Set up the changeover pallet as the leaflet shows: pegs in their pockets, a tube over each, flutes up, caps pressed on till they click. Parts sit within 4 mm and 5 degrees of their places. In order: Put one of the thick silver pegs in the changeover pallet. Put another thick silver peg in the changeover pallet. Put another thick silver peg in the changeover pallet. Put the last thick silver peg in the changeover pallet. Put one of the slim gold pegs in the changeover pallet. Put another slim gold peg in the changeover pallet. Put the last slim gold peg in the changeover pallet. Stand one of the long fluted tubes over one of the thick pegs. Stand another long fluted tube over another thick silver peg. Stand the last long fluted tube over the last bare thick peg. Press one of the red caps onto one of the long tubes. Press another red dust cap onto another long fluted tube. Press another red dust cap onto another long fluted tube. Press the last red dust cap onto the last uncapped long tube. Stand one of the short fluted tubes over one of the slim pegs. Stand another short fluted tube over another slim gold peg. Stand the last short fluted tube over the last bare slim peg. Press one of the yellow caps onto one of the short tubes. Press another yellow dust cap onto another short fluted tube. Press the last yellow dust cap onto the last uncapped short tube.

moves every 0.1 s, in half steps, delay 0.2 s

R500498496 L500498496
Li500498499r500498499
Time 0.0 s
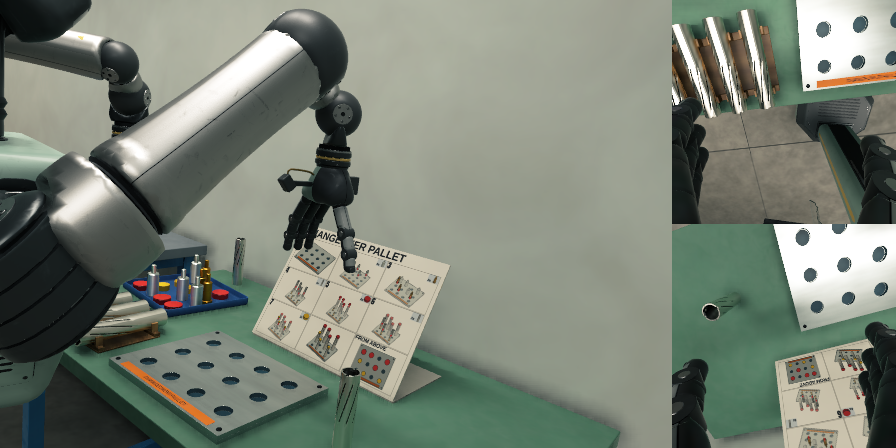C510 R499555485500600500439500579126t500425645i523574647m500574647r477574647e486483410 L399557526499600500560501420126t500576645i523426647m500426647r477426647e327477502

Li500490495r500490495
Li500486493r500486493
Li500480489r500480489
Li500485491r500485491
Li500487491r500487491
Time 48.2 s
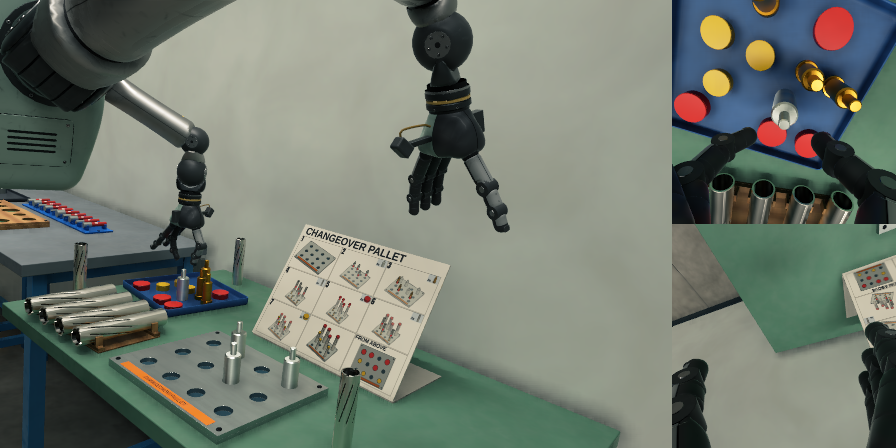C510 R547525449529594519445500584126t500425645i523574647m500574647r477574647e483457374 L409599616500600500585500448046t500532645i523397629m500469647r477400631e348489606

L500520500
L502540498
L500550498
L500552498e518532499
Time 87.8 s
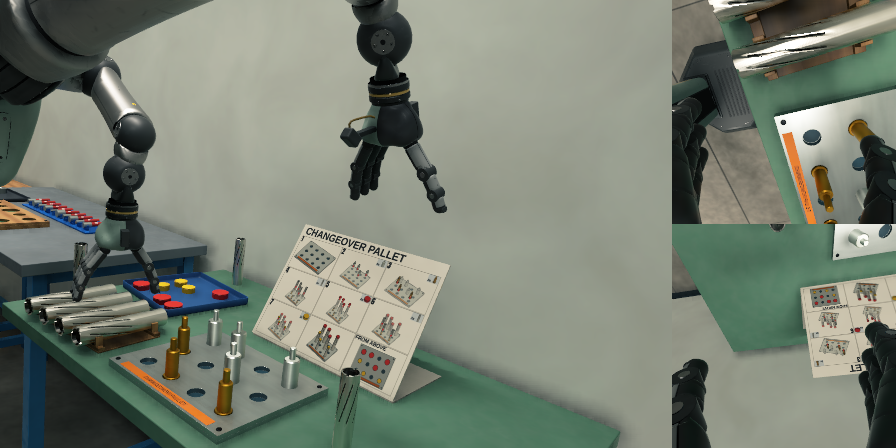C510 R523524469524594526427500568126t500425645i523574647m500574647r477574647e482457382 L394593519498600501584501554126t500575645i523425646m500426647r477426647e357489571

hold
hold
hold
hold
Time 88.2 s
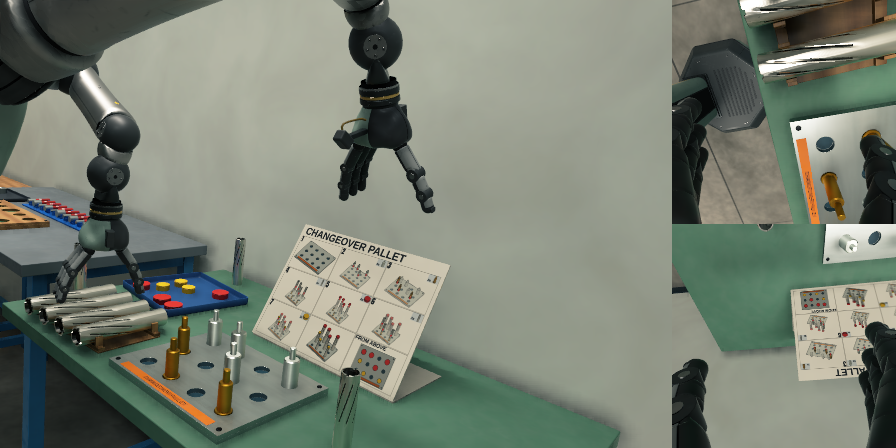C510 R524526473522594526425500566126t500425645i523574647m500574647r477574647e482457384 L393594520497600500583502556126t500575645i523425646m500426647r477426647e353490569

hold
hold
hold
hold
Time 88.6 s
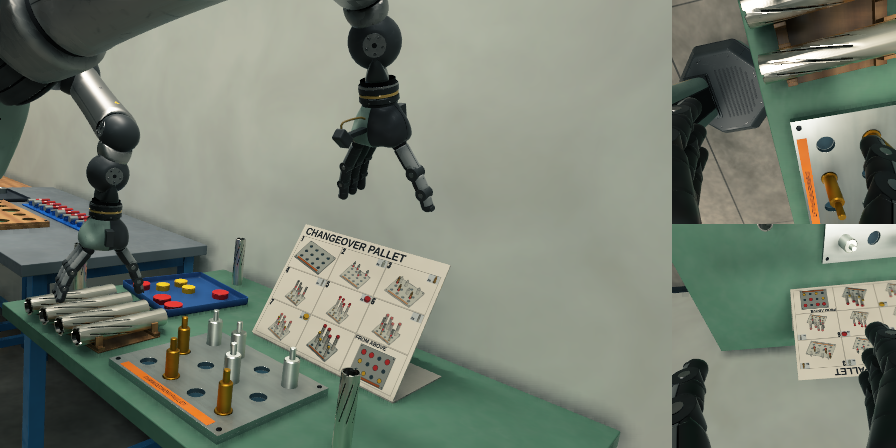C510 R522525472523594526425500566126t500425645i523574647m500574647r477574647e482457383 L391594519497600500583502556126t500575645i523425646m500426647r477426647e353489569

hold
L496500502500494500500t500499500
L494500502502486498500t500498500i500502500m500501500r500502500
L494500504502478498500t500498501i500501500r500501500
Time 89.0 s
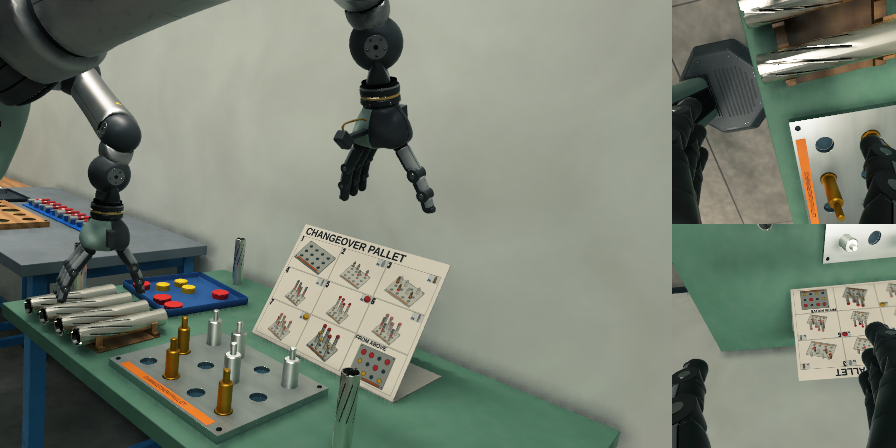C510 R523526473522594526425500566126t500425645i523574647m500574647r477574647e482457383 L392594520497600500582502557126t500575645i523425646m500426647r477426647e352490569

L497502508504470496500t500492502i500504501m500504501r500504501
L497504514504458496500t500499500i500501500m500501500r500501500
L495506518504448494500t500496500i500505500m500503500r500504500
L495506518504444494500t500495499i500507499m500506499r500507499
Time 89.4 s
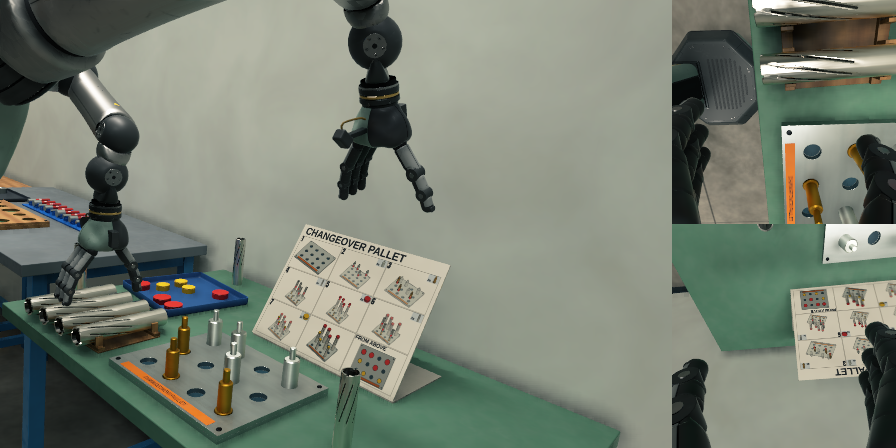C510 R523525472523594526425500566126t500425645i523574647m500574647r477574647e482457383 L391595521499600502566499575124t500570646i523429647m500429647r477429647e350491570

L493504518504444494500t500491499i500509499m500509499r500509499
L493504518503444492500t500491500i500510500m500510500r500510500e484508503
L493506516503442492500t500492500i500505500m500510500r500510500e486504505
L493506518503444492500t500494500i500506500m500510500r500505500
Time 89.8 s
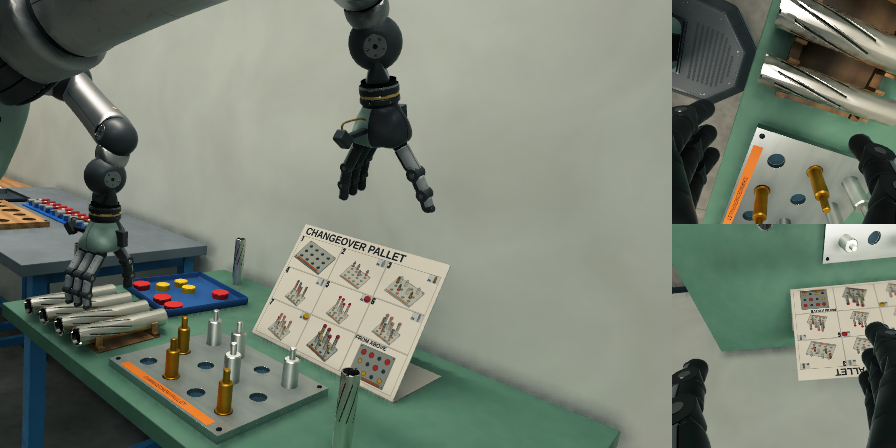C510 R523525472523594526425500566126t500425645i523574647m500574647r477574647e482457383 L391596526502600505528494596107t500563645i523439646m500438647r477438647e346493571

L495506518501444492500t500494500i500506500m500505500r500505500
L495506518501442490500t500494499i500509500m500504500r500505500
L493506518501442490500t500493499i500506500m500506500r500506500
L493506516501444490500t500493499i500507500m500509500r500508500
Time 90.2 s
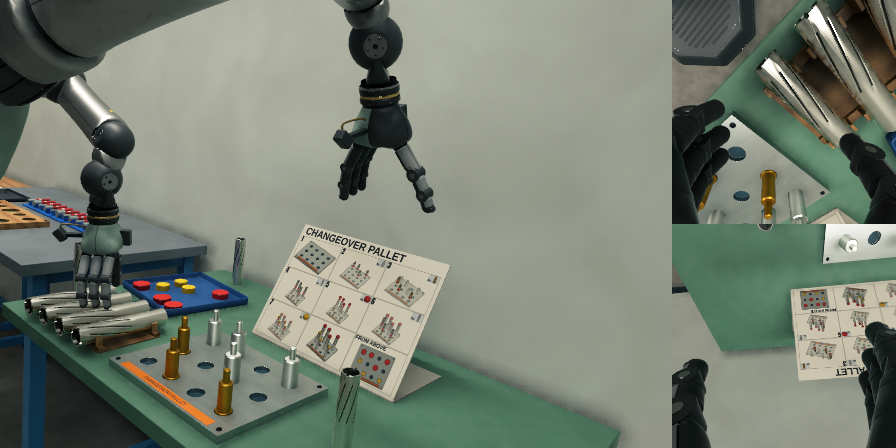C510 R523525472522594526425500566126t500425645i523574647m500574647r477574647e482457383 L390598530505599508484492598092t500556645i523446646m500447647r477446647e342496572

L495506518499444490500t500493500i500506500m500511500r500510500
L497508516499444488500t500493500i500508500m500511500r500511500e482510503
L497510516499446488500t500493500i500510500m500505500r500511500e486508501
L497514516499450490500t500493500i500511500m500505500r500505500
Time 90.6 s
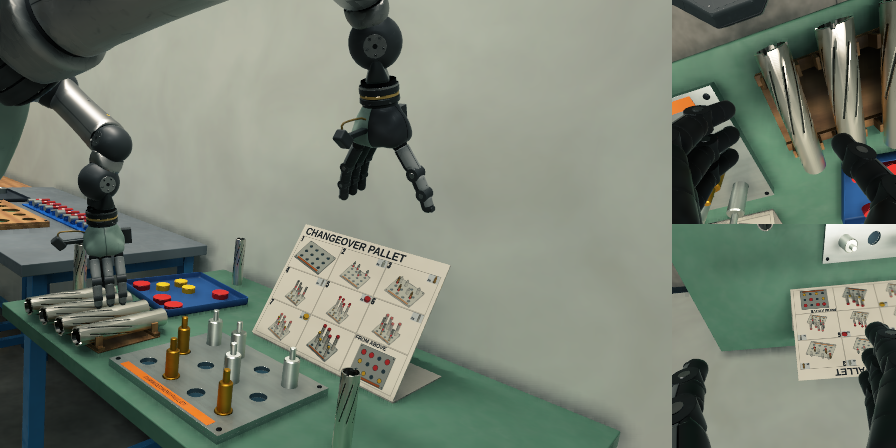C510 R523525472523594526425500566126t500425645i523574647m500574647r477574647e482457383 L390600534509599511444495583073t500548645i523454646m500458647r477456647e338498573

L497518518499458492500t500492500i500505500m500505500r500505500
L501524518500476494500t500492500i500505500m500505500r500504500
L503526514t500495500m500504500r500504500
L501518508t500495500i500503500
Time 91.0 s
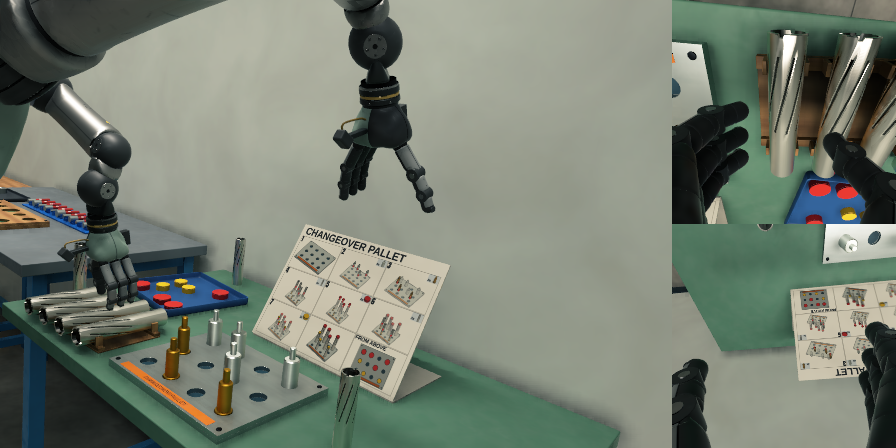C510 R523525472523594526425500566126t500425645i523574647m500574647r477574647e482457383 L390604538510599514422500562059t500540645i523463646m500464647r477463647e335502573

Lt500493499i500504499m500504499r500504499
Lt500499500i500501500m500501500r500501500
Lt500499500
Lt500501500
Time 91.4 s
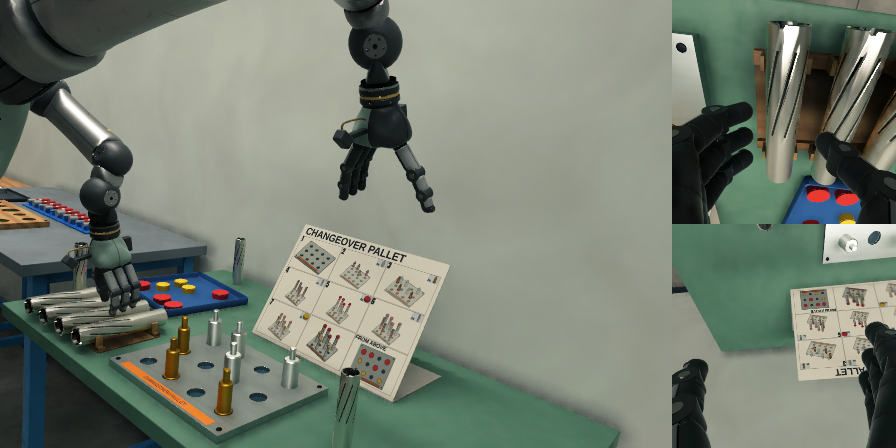C510 R523525472523594526425500566126t500425645i523574647m500574647r477574647e482457383 L391606539511599514422500562051t500535645i523466646m500467646r477467646e335503573

hold
L496498500
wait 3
L502518504500498500500
L507540508
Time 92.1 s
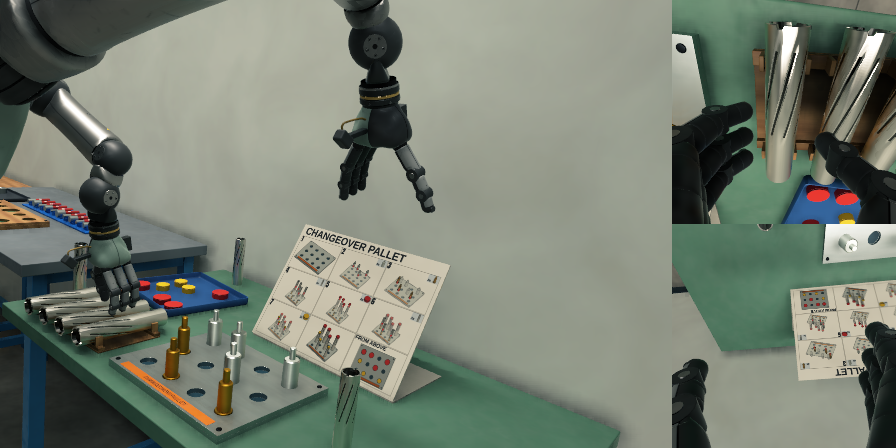C510 R523525472523594526425500566126t500425645i523574647m500574647r477574647e482457383 L391606539511598514422500563052t500536645i523466646m500466647r477466647e335503573

L509550511
L511550515
L509542513
L507532510t500499500i500501500m500502500r500502500
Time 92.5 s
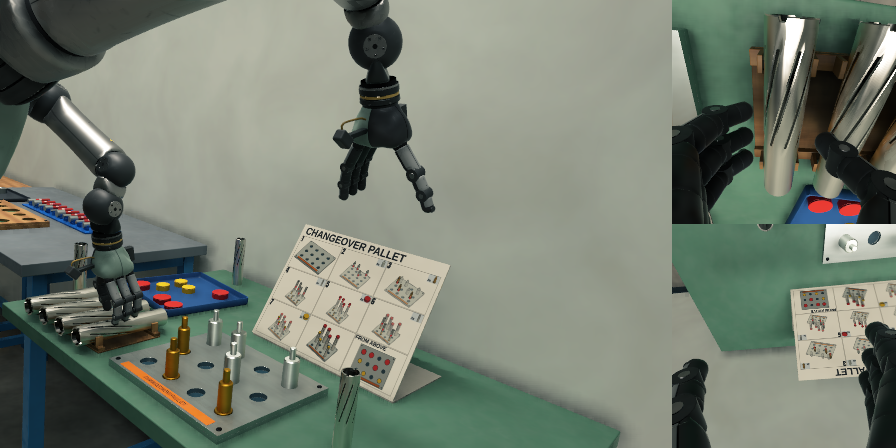C510 R523525472523594526425500566126t500425645i523574647m500574647r477574647e482457383 L393615541510599514421499562052t500536645i523466646m500466647r477466647e336509572

L502518506t500495500i500505500m500506500r500505500
L498506502t500492500i500508500m500509500r500508500
Lt500489500i500511500m500511500r500511500
Lt500488500i500512500m500511500r500512500
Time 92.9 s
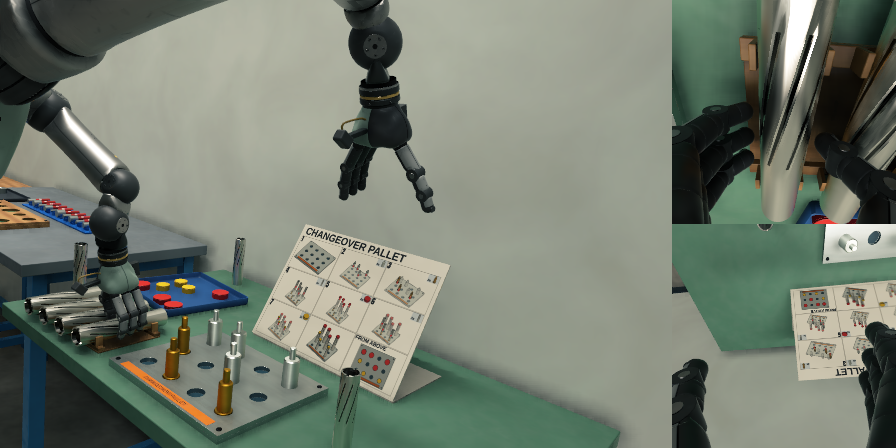C510 R523525472523594526425500566126t500425645i523574647m500574647r477574647e482457383 L394621543510599514421500562047t500534645i523468646m500469647r477469647e336512571

Lt500498500i500499500m500502500r500501500
Lt500488496i500504498m500507497r500505498
Lt500476490i500510496m500512495r500511495
Lt500471487i500514495m500516494r500516494
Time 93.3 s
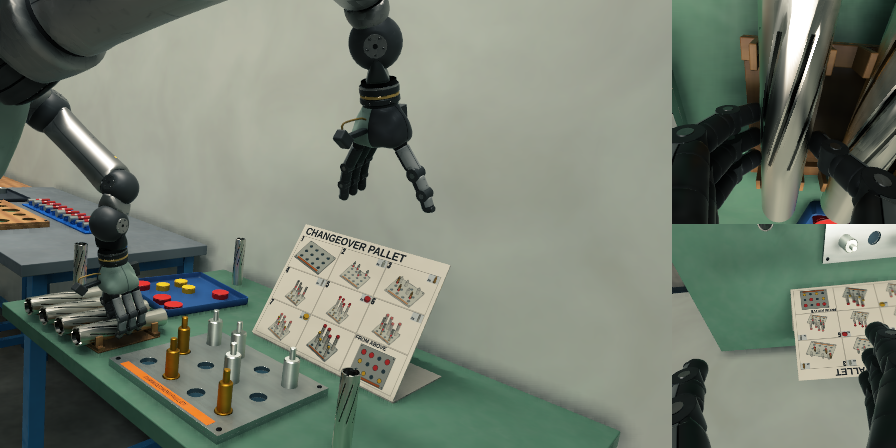C510 R523525472523594526425500566126t500425645i523574647m500574647r477574647e482457383 L395621543510599514421500562037t500529646i523474647m500474648r477474647e336512571

L498498500
Lt500471488i500516495m500519494r500518495e508494499
hold
hold
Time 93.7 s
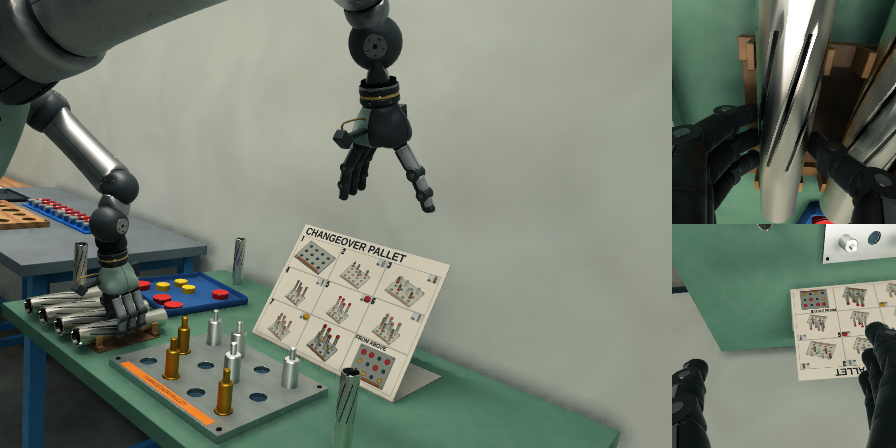C510 R523525472523594526425500566126t500425645i523574647m500574647r477574647e482457383 L394621543510599514421500562035t500526644i523474646m500474647r477474646e336511571

L498476500
L502452500
L518430499498496496500
L532416494495490492500
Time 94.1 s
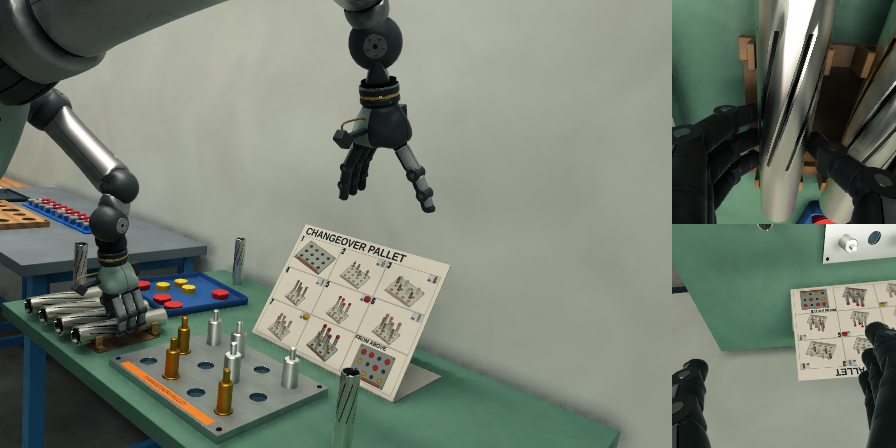C510 R523525472522594526425500566126t500425645i523574647m500574647r477574647e482457383 L395618543510599514421500562034t500526644i523475646m500474647r477474646e336509572

L546424493491478481500
L556446492482466471500e474486506
L566460494478460469500e474500506
L576464493476460470500e484512501
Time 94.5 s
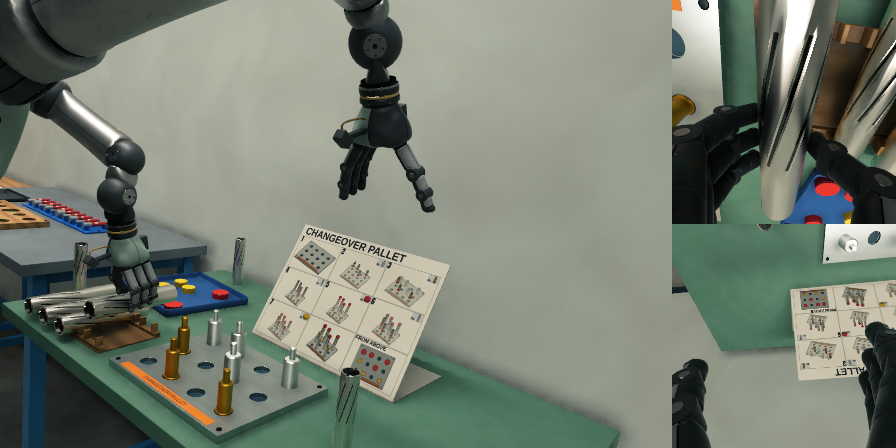C510 R523525472522594526425500566126t500425645i523574647m500574647r477574647e482457383 L403603542519598510415511551034t500526644i523475646m500474647r477474646e333503574

L580468491472462470500e490518497
L584468491470462468500e490520497
L579470489468462470500e492522497
L579470487466464472500
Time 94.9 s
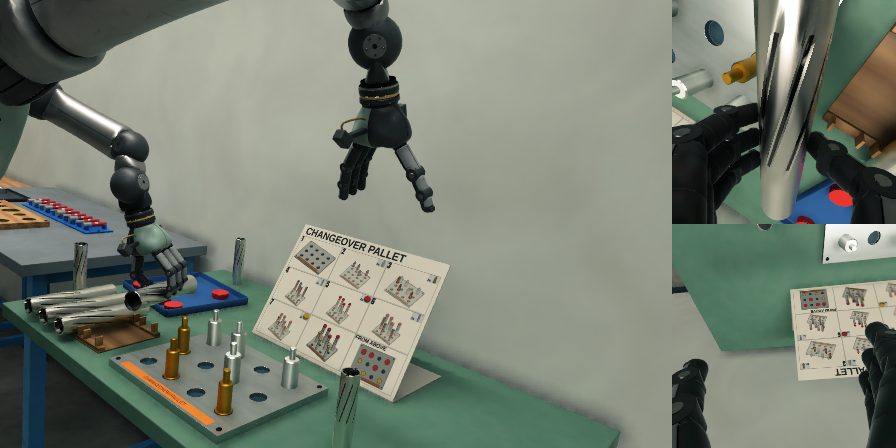C510 R523525473523594526425500566126t500425645i523574647m500574647r477574647e482457383 L421596541539592500410538520034t500526644i523475646m500475647r477475646e331506573

L579468483464466472500
L575470479462468474500
L574470471458468477500
L572470467458470477500e515540483
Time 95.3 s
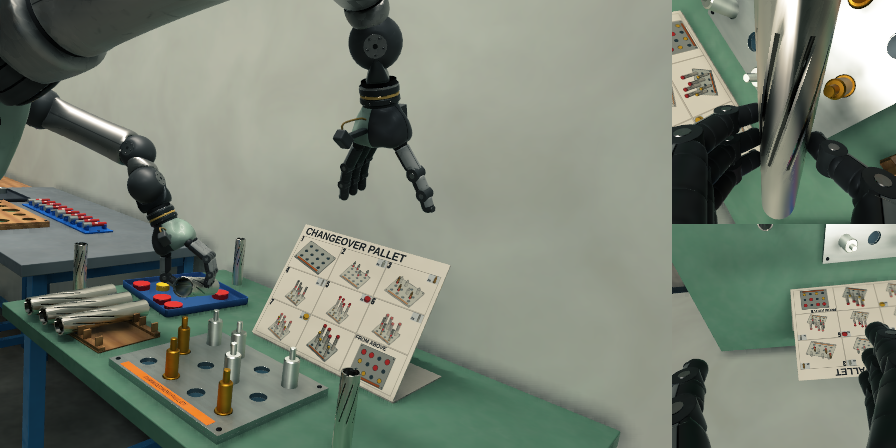C510 R523525472523594526425500566126t500425645i523574647m500574647r477574647e482457383 L440590537558581490419556483034t500527644i523475646m500475647r477475646e331514572

L572470461456472477500e517542481
L569470455455474479500e519548477
L565470450453476479500e522552472
L565468448451476479500e524552468
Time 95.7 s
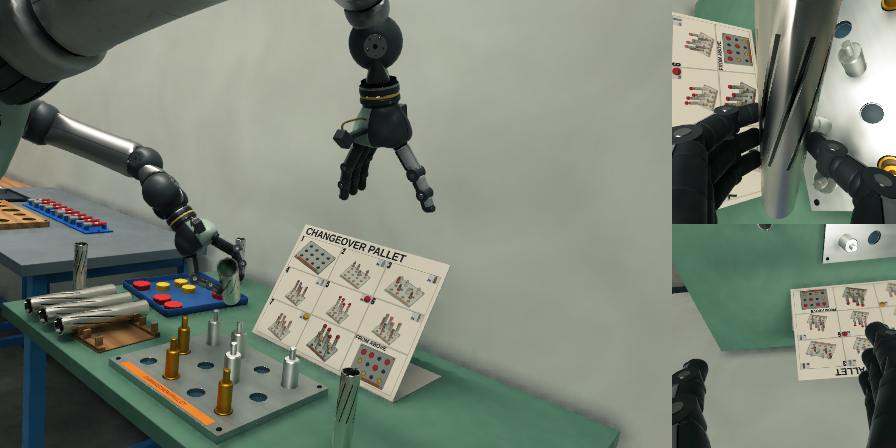C510 R523525472522594526425500566126t500425645i523574647m500574647r477574647e482457383 L456584530573566481435556448034t500527644i523475646m500475647r477475646e334523567

L564468444451480481500e530554464
L564470442449482483500e533556458
L562472444449486483500e537554453
L562470444447488483500e539552447
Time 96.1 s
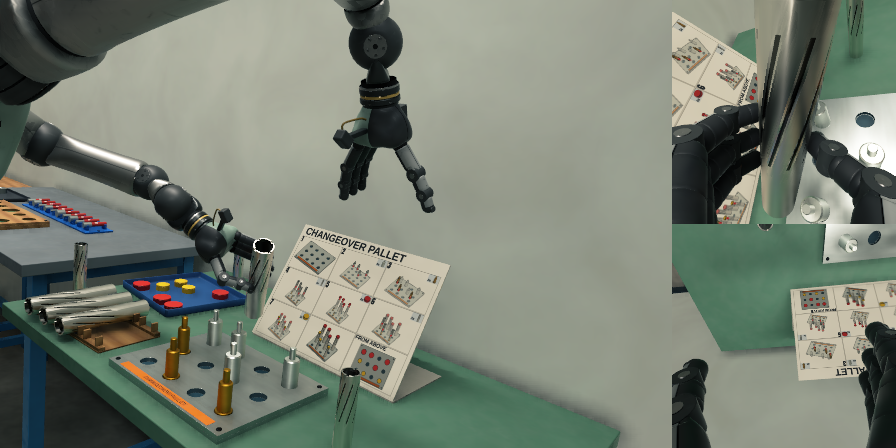C510 R523525472523594526425500566126t500425645i523574647m500574647r477574647e482457383 L472578519584547472453538421034t500527644i523475646m500475647r477475646e340534560

L559474446447490485500e540548443
L553482450451492487500
L532502468471496492500
L513518481488498497500
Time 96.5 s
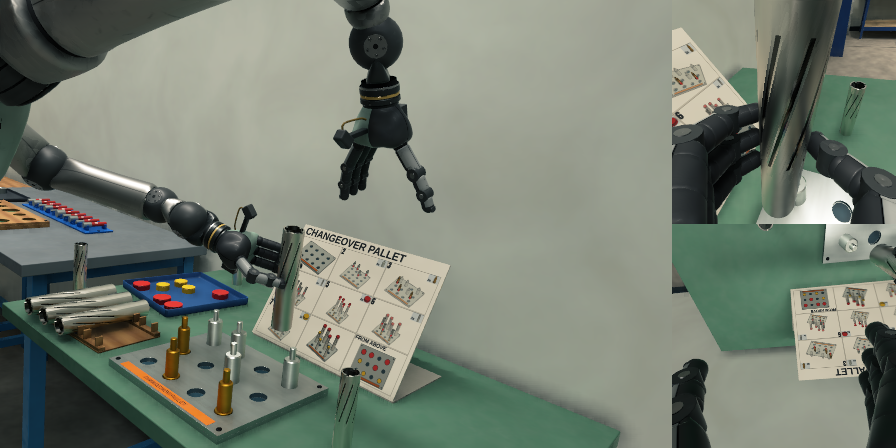C510 R523525472523594526425500566126t500425645i523574647m500574647r477574647e482457383 L486573507590525465463508408034t500526644i523475646m500475647r477475646e348545548

L500514494
hold
hold
hold
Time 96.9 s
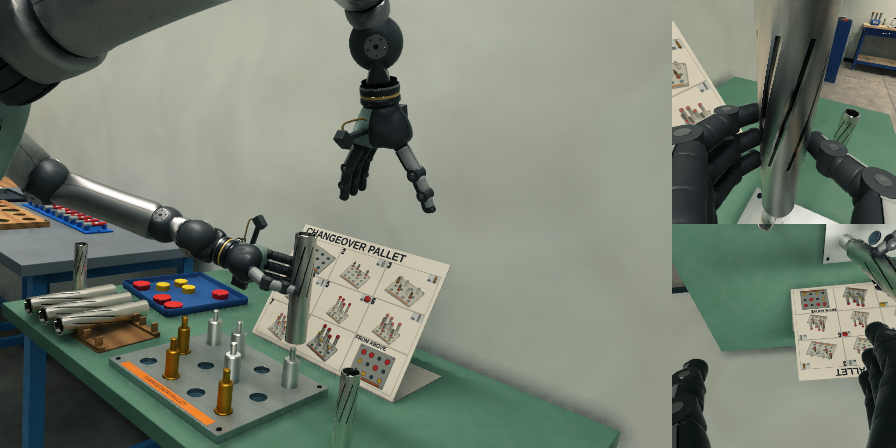C510 R523525472522594526425500566126t500425645i523574647m500574647r477574647e482457383 L490576504592520465464499407034t500526644i523475646m500475647r477475646e350548544

hold
hold
L498494498
hold
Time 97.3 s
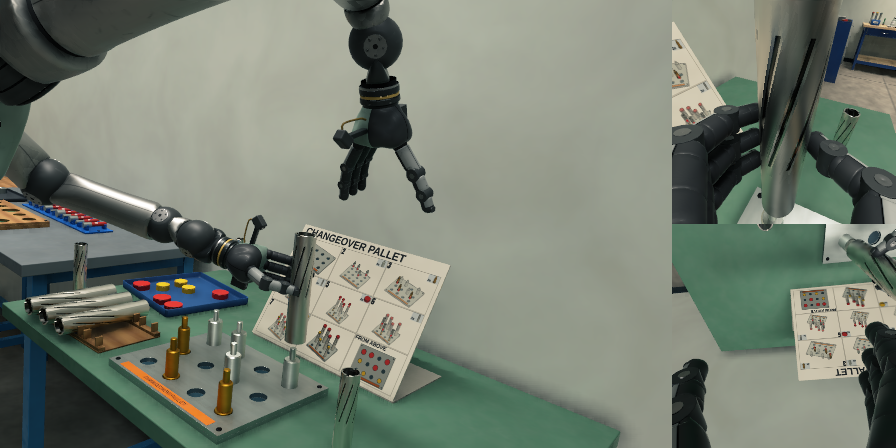C510 R523525472522594526425500566126t500425645i523574647m500574647r477574647e482457383 L490576504591520465464500407034t500526644i523475646m500475647r477475646e350548544

L496494498
hold
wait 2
L496508504502500500500
L495522508504500502500
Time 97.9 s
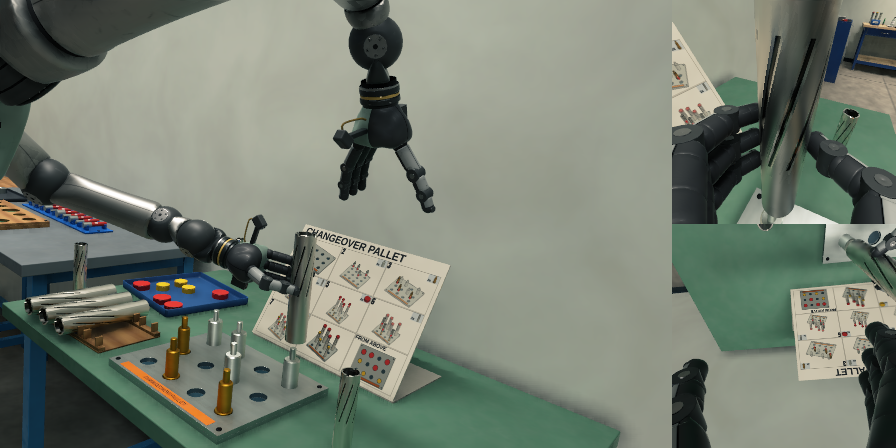C510 R523525472522594526425500566126t500425645i523574647m500574647r477574647e482457383 L490575504591520465464500407034t500526644i523475646m500475647r477475646e350548544

L494532506
L496534500502502500500
L496532498
L496522500
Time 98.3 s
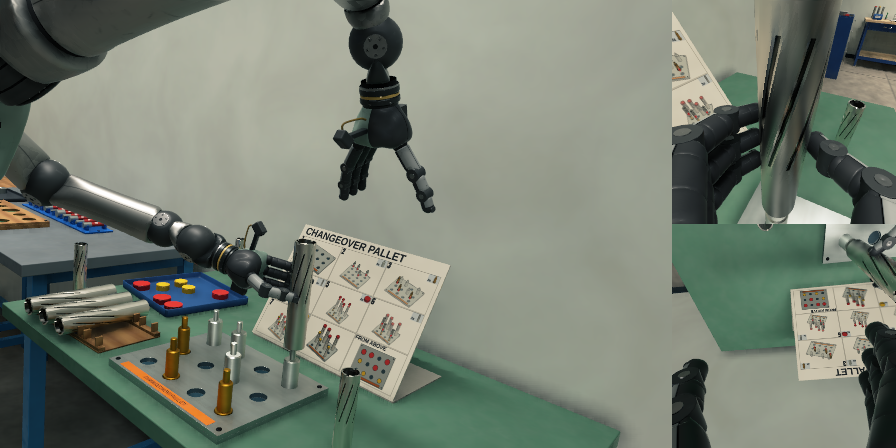C510 R523525472523594526425500566126t500425645i523574647m500574647r477574647e482457383 L489582505591522465464501407034t500526644i523475646m500475647r477475646e350549542

L496520500
L496522498e509502491
L496530498e511504489
L496534500e511506483
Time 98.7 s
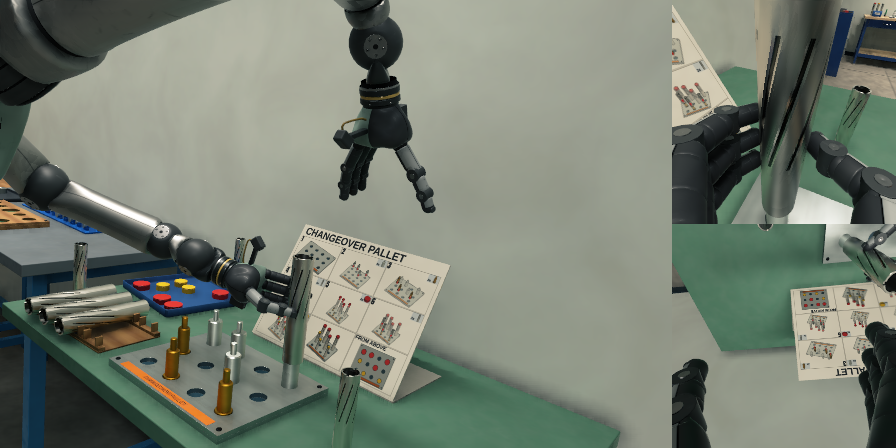C510 R523525472523594526425500566126t500425645i523574647m500574647r477574647e482457383 L490588505591522465464502407034t500526644i523475646m500475647r477475646e351550540

L496536500e511508481
L496530500e513506483
L496526498e511506485
L496518500
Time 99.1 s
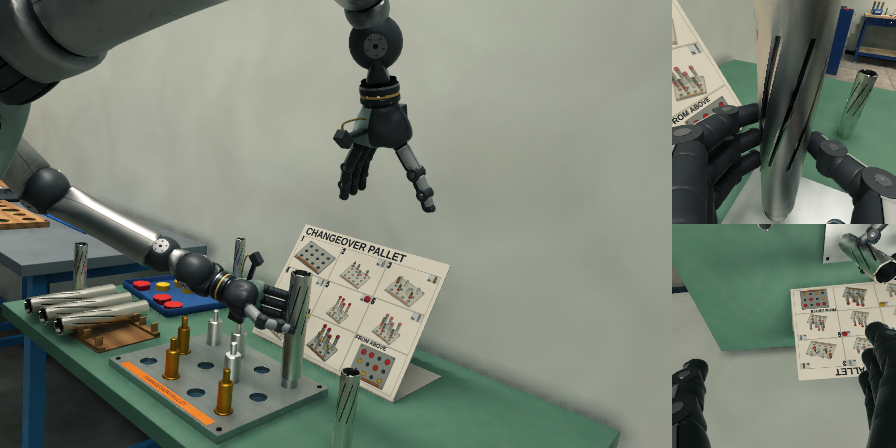C510 R523525472523594526425500566126t500425645i523574647m500574647r477574647e482457383 L490596505591522465464501407034t500526644i523475646m500475647r477475646e353552537

hold
L496500498
hold
hold
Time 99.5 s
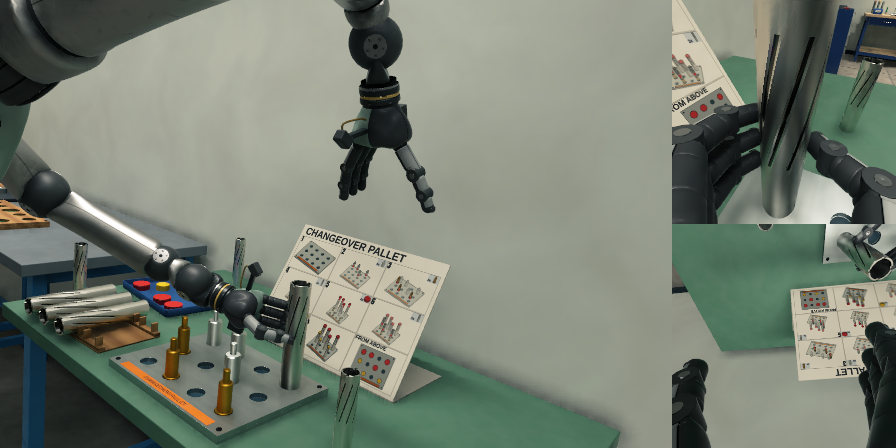C510 R523525472523594526425500566126t500425645i523574647m500574647r477574647e482457383 L489600505591521465464502407034t500526644i523475646m500475647r477475646e354553535

Lt500485495i500508498m500510498r500509498
Lt500501500i500501500m500501500r500501500
Li500499500m500499500r500499500
hold
Lt500500499i500499500m500499500r500499500
Lt500501500i500499500m500499500r500499500
Lt500505500i500495500m500495500r500495500
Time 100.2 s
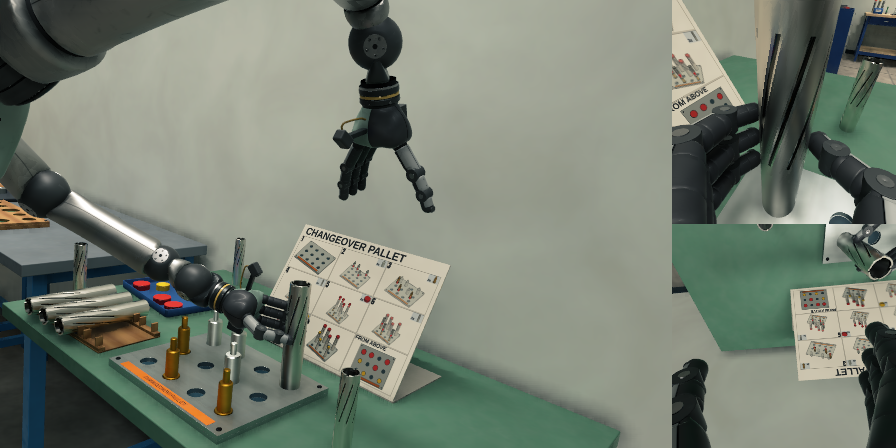C510 R523525472523594526425500566126t500425645i523574647m500574647r477574647e482457383 L489600505591522465464502407039t500529644i523472646m500472647r477473647e354553535

Lt500508500i500491500m500491499r500491499
Lm500493499r500492499
L494496502i500496500r500496500
L476492508m500499500
L459490515t500501501
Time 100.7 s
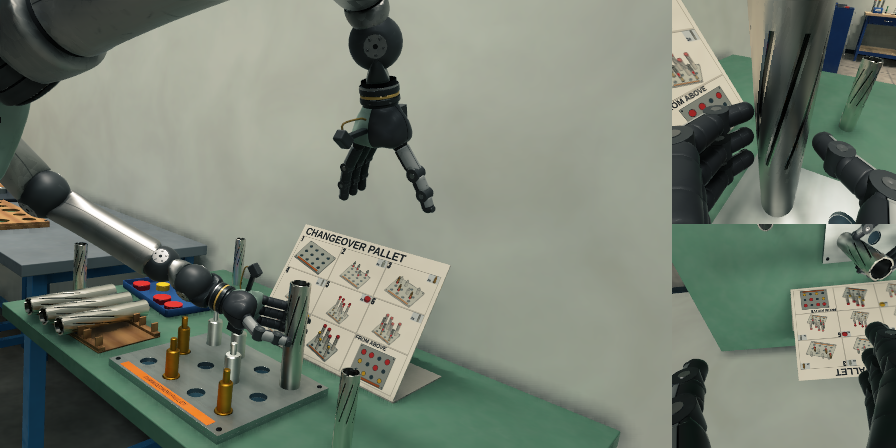C510 R523525472523594526425500566126t500425645i523574647m500574647r477574647e482457383 L489600505591522465464501407053t500535644i523465646m500465646r477465646e353553536

L443490524502500500500
L434490526508500501500m500501500
L424492529524504506500e440474556
L420494529543510509500e446456568
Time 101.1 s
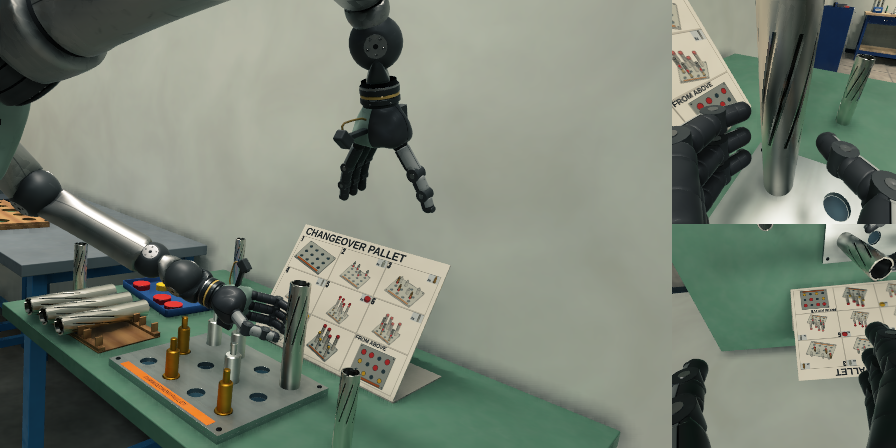C510 R523525472522594526425500566126t500425645i523574647m500574647r477574647e482457383 L480598509591523465464503407055t500537645i523465646m500464646r477464646e342553542

L416496534551514513500e448448566
L414500530551516515500e452446557
L412498532551518515500e456440555
L412498532551520517500i500501500r500501500
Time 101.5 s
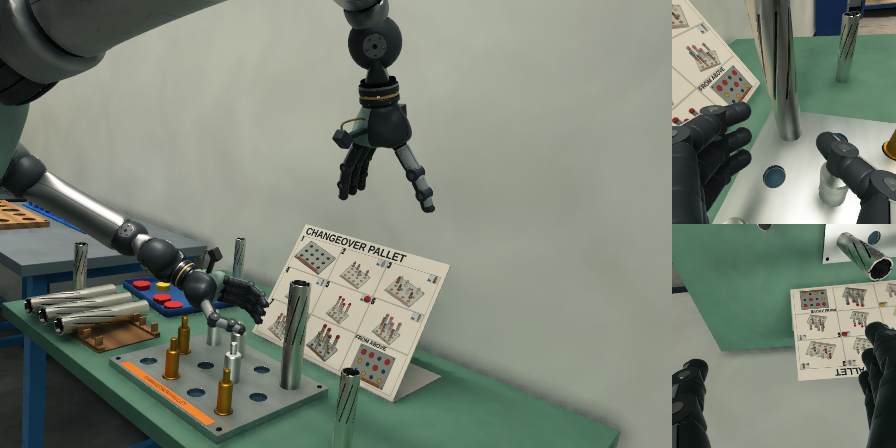C510 R523525472522594526425500566126t500425645i523574647m500574647r477574647e482457383 L463598515586540469456528415054t500537645i523465646m500465646r477465646e329543556

L414498532547522517500
L416500532547526519500
L416500532545528519500
L414498532543530521500e480440529
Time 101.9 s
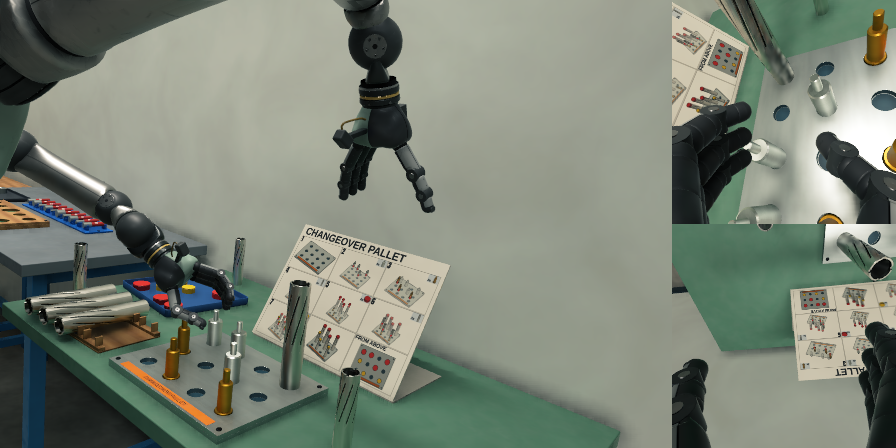C510 R523525472523594526425500566126t500425645i523574647m500574647r477574647e482457383 L443598522576560476440550437054t500537645i523465646m500465646r477465646e320530566

L414500532543532521500e484440527
L416500534541534521500
L416500532538534524500
L416500532536534526500
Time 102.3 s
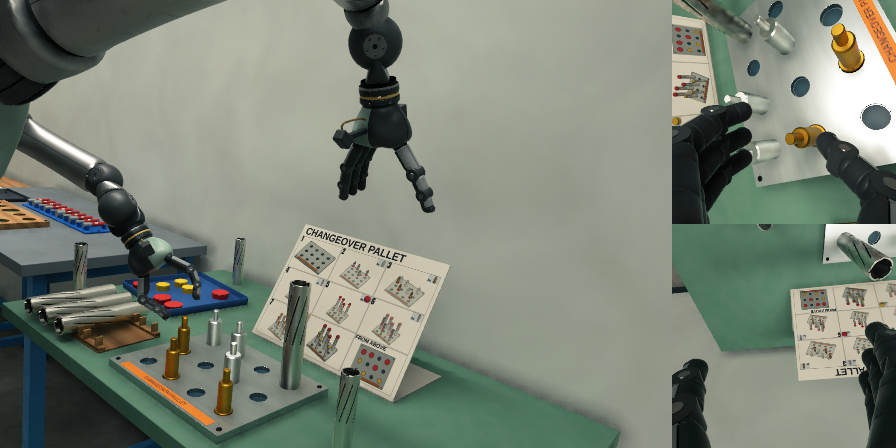C510 R523525472523594526425500566126t500425645i523574647m500574647r477574647e482457383 L425599529561577484422556472054t500537645i523465646m500465646r477465646e314518571

L414500532536538526500t500499500
L416500530532540528500e503456512
L416500532530540528500e507458510
L418500531528540530500
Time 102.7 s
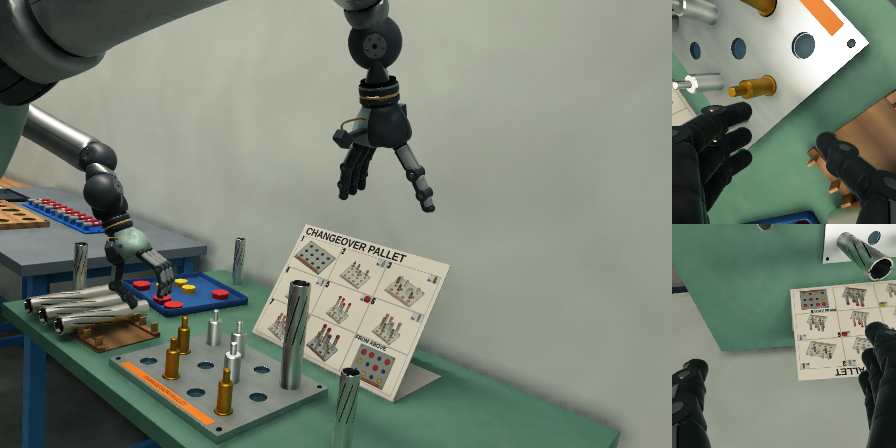C510 R523525472523594526425500566126t500425645i523574647m500574647r477574647e482457383 L406600536543590493410543509054t500536645i523465646m500465646r477465646e312509574

L416502532524540530500
L418502531522542531500
L426508529520540531500
L440516528516534529500
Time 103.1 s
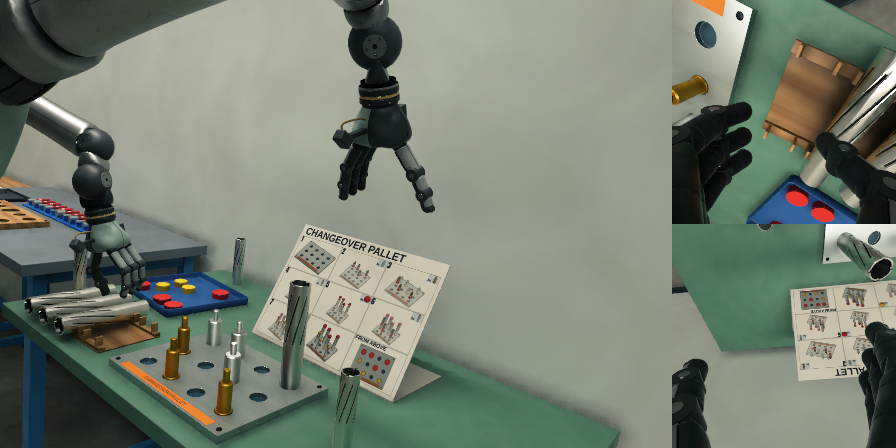C510 R523525472523594526425500566126t500425645i523574647m500574647r477574647e482457383 L387600543522598502412519543054t500536645i523465646m500465646r477465646e311503575

L466526524509522519500
L489530515
L498520506
L498506502
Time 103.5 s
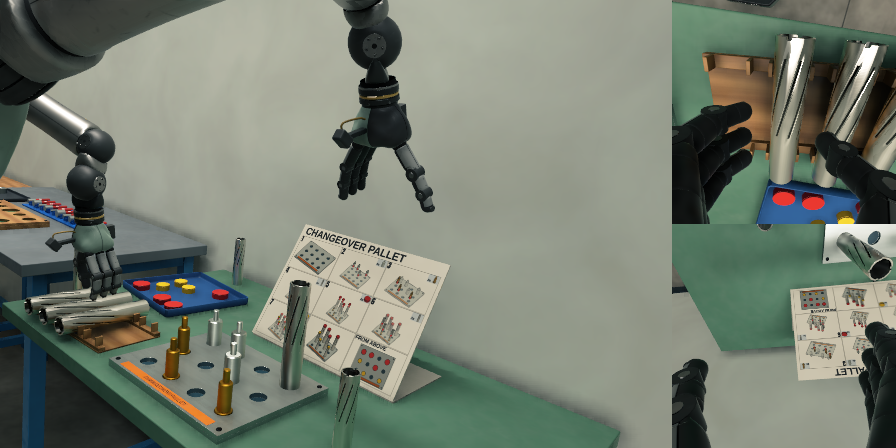C510 R523525472523594526425500566126t500425645i523574647m500574647r477574647e482457383 L377605549507599508422500562054t500536645i523465646m500465646r477465646e314503575

hold
hold
hold
hold
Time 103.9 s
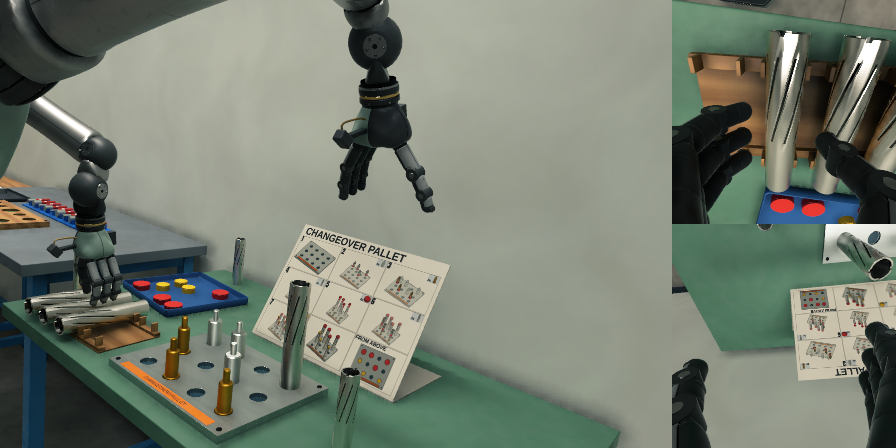C510 R523525472523594526425500566126t500425645i523574647m500574647r477574647e482457383 L377607550507599508422500562054t500536645i523465646m500465646r477465646e314504575

L500500500
hold
hold
hold
L502518506e512502499
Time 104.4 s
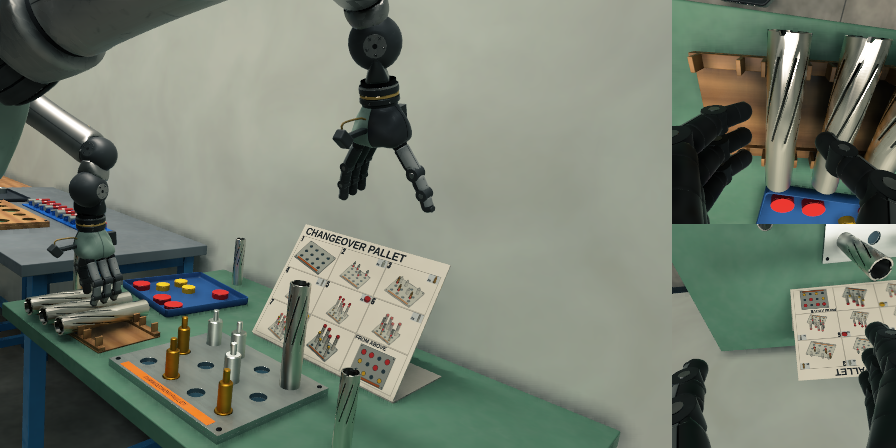C510 R523525472523594526425500566126t500425645i523574647m500574647r477574647e482457383 L377607550507599508422500562054t500536645i523465646m500465646r477465646e314504575

L509536511
L511546515
L509548515
L509542513
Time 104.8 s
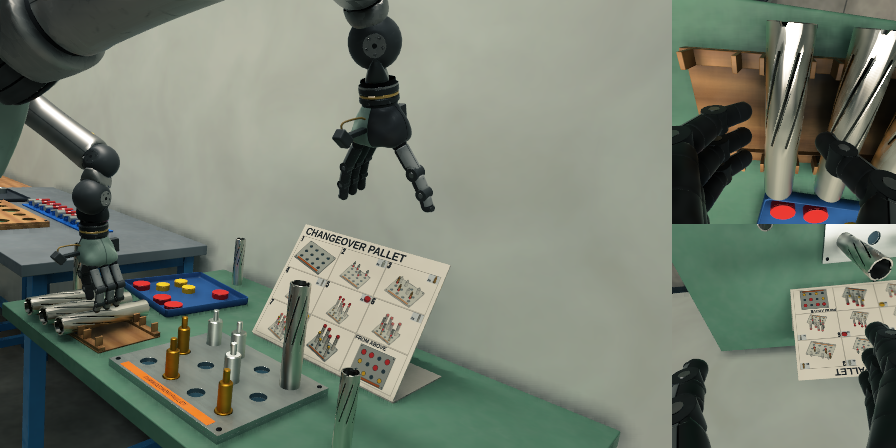C510 R523525472523594526425500566126t500425645i523574647m500574647r477574647e482457383 L379613552506599508422500562054t500536645i523465646m500465646r477465646e316506574

L507532508t500498499i500501500m500501500r500502500
L502518504t500495499i500505500m500505500r500505500
Lt500491500i500508500m500508500r500508500
L498500500t500489500i500511500m500511500r500510500
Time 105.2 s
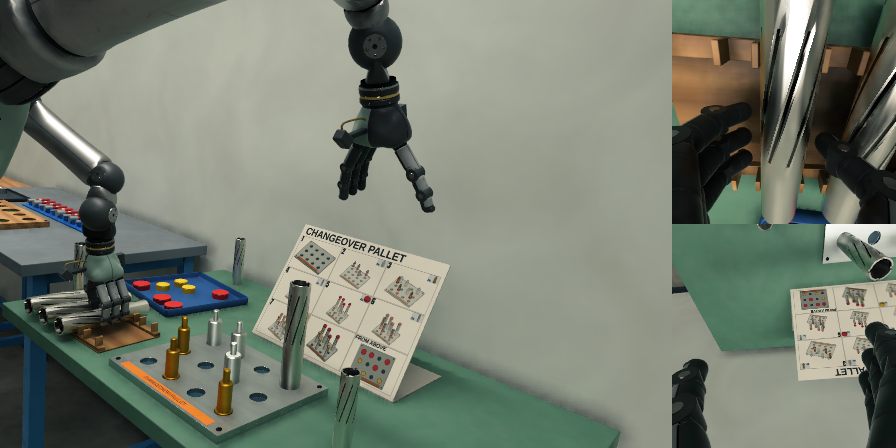C510 R523525472523594526425500566126t500425645i523574647m500574647r477574647e482457383 L381621554506599508422500562051t500534645i523466646m500466646r477467646e318510574

Lt500489500i500511500m500512500r500512500
Lt500498500i500499500m500499500r500501500
Lt500487496i500503499m500503499r500505498
Lt500476490i500509497m500509497r500510496
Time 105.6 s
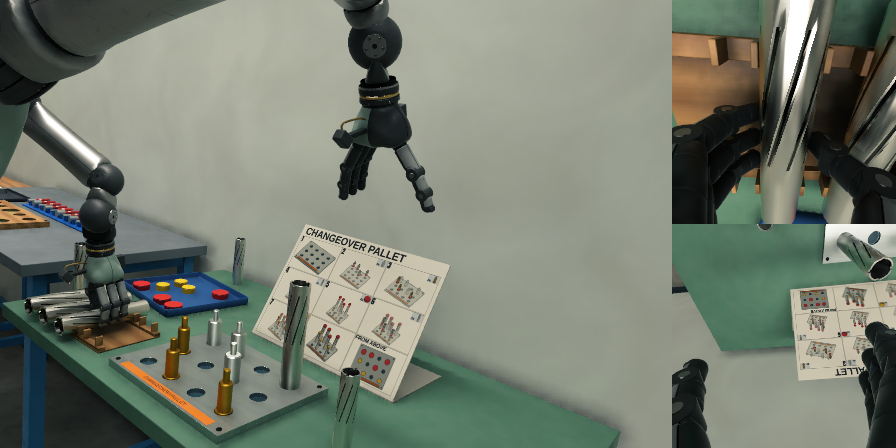C510 R523525472523594526425500566126t500425645i523574647m500574647r477574647e482457383 L381621554507599508422500562037t500529646i523474647m500474647r477474647e318511574

Lt500471487i500514495m500515495r500515495
Lt500473488i500515495
Lt500472488i500517495m500517495r500518495
hold
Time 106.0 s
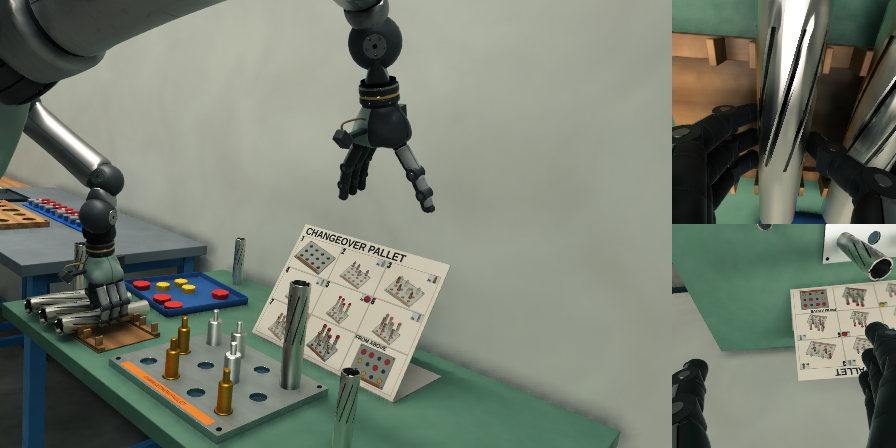C510 R523525472523594526425500566126t500425645i523574647m500574647r477574647e482457383 L381621554507599508422500562035t500526644i523474646m500474646r477473646e318511573

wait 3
L498494498
hold
hold
L500476500
L502452500
L510426495
